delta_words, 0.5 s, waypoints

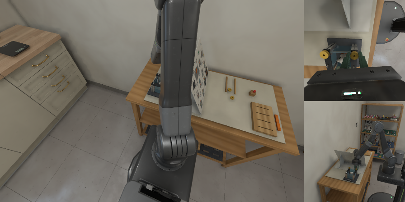R 95 605 534, 0 100 0, -25 0 -97, 25. Base. Camera 728, 0 82 57, 100 0 0

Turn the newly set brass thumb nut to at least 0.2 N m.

R down 1 cw 4 open 15 B500500500
